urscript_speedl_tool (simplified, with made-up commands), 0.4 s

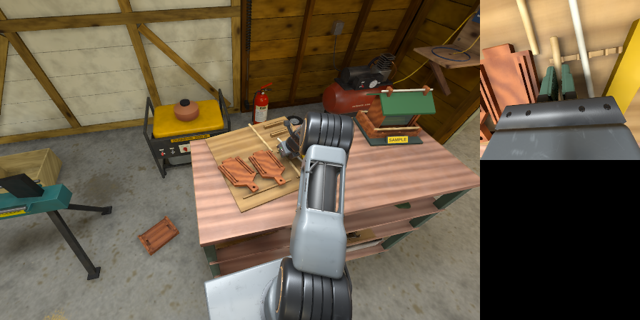R 198 710 684, -20 89 42, 91 1 40, 10. Base. Head -16 48. Camera 1604, 0 74 67, 100 0 0

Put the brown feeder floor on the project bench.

speedl(in_tool([-0.022, 0.031, -0.012, -0.01, 0.00, 0.04]), a=5)
rq_move(255)
set_base([0.000, 0.000, 0.000])
set_head([0.00, 0.00])
